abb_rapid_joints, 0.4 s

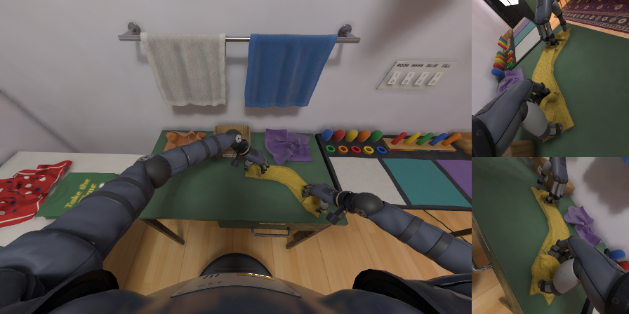R joints -19 68 -15 119 45 -35 12, 380 -317 820, 0 0 -100, 89 46 0, 56, tips 15 11 124, 21 83 125, 4 82 125, -13 82 122, -27 85 109. L joints 60 4 -82 54 95 -54 -60, 540 -92 820, 0 0 -100, 10 99 0, 56, tips 15 -11 124, 21 -82 125, 4 -82 125, -13 -83 121, -27 -84 109. Torso joints 753. Base. Head 0 52. Camera 125 0 1457, 62 0 -79, 0 -100 0
T_ROB_R: MoveAbsJ [-19.5,67.6,-15.4,118.8,45.0,-35.2,11.6], vmax, fine, tool0;
T_ROB_R: g_MoveTo 55.9;
T_ROB_R: Set_thumb [14.8,11.5,124.3];
T_ROB_R: Set_index [20.7,82.6,125.4];
T_ROB_R: Set_middle [4.0,82.1,124.9];
T_ROB_R: Set_ring [-12.6,82.4,121.8];
T_ROB_R: Set_little [-27.4,84.8,109.3];
T_ROB_L: MoveAbsJ [60.4,4.3,-81.6,53.6,94.6,-53.9,-59.6], vmax, fine, tool0;
T_ROB_L: g_MoveTo 56.0;
T_ROB_L: Set_thumb [14.9,-11.4,124.4];
T_ROB_L: Set_index [21.2,-82.4,125.3];
T_ROB_L: Set_middle [4.2,-82.3,124.9];
T_ROB_L: Set_ring [-12.6,-82.7,121.4];
T_ROB_L: Set_little [-27.3,-84.4,109.1];
Set_torso [752.9];
Set_base [0.0,0.0,0.0];
Set_head [0.0,52.0];

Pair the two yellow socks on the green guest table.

T_ROB_R: MoveAbsJ [-19.8,70.6,-12.9,122.1,46.7,-37.3,14.1], vmax, fine, tool0;
T_ROB_R: g_MoveTo 56.1;
T_ROB_R: Set_thumb [14.9,11.6,124.4];
T_ROB_R: Set_index [20.8,83.2,125.1];
T_ROB_R: Set_middle [3.9,81.9,124.9];
T_ROB_R: Set_ring [-12.6,82.6,121.8];
T_ROB_R: Set_little [-27.9,84.4,109.0];
T_ROB_L: MoveAbsJ [62.5,5.2,-81.2,57.4,93.7,-55.3,-55.4], vmax, fine, tool0;
T_ROB_L: g_MoveTo 56.1;
T_ROB_L: Set_thumb [15.0,-11.2,124.3];
T_ROB_L: Set_index [21.2,-82.8,125.3];
T_ROB_L: Set_middle [4.2,-82.4,124.9];
T_ROB_L: Set_ring [-12.7,-82.3,121.8];
T_ROB_L: Set_little [-27.3,-84.6,109.0];
Set_head [0.1,51.9];
